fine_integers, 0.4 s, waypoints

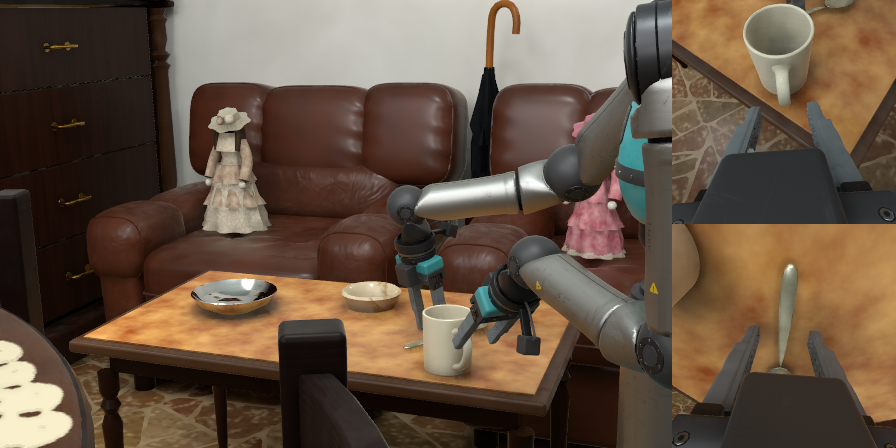R 417 -332 478, -12 -20 -97, 84 -55 1, 48. L 293 -139 538, 47 -55 -69, -76 -65 0, 45. Camera -9 1113 1007, 38 -90 -22, -93 -38 -3
41696,-33170,47843,26432,14277,-3145,4826,29339,-13913,53842,23730,-10980,10151,4500

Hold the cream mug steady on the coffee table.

41696,-33166,47443,26426,14284,-3142,4826,31772,-16954,49689,23783,-10925,10169,4500
